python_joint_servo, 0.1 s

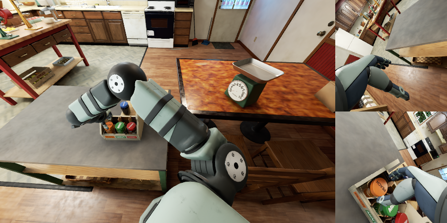R joints 122 -2 34 82 57 -7 26, 601 -145 120, -1 -2 -100, 79 -62 0, 58, tips 13 4 105, 20 75 105, 5 75 106, -8 33 55. L joints 167 61 32 114 63 -8 -45, 471 351 283, 0 0 -100, -100 0 0, 81, tips 13 10 103, 18 -89 104, 3 -89 105, -11 -90 102. Torso joints 668. Base. Head -50 48. Camera 105 -58 639, 43 -51 -74, -77 -64 0
right.servo_j([2.124, -0.033, 0.587, 1.425, 0.988, -0.117, 0.449])
right.gripper.move(0.058)
right.move_thumb(0.013, 0.004, 0.105)
right.move_index(0.020, 0.075, 0.105)
right.move_middle(0.005, 0.075, 0.106)
right.move_ring(-0.008, 0.033, 0.055)
left.servo_j([2.919, 1.067, 0.556, 1.984, 1.104, -0.145, -0.787])
left.gripper.move(0.081)
left.move_thumb(0.013, 0.010, 0.103)
left.move_index(0.018, -0.089, 0.104)
left.move_middle(0.003, -0.089, 0.105)
left.move_ring(-0.011, -0.090, 0.102)
torso.move(0.668)
base.move(0.000, 0.000, 0.000)
head.move(-0.872, 0.837)

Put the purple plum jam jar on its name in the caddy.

right.servo_j([2.193, 0.062, 0.554, 1.515, 0.938, -0.093, 0.360])
right.gripper.move(0.060)
right.move_thumb(0.013, 0.003, 0.105)
right.move_index(0.020, 0.076, 0.105)
right.move_middle(0.005, 0.076, 0.106)
left.servo_j([2.918, 1.064, 0.557, 1.984, 1.103, -0.145, -0.784])
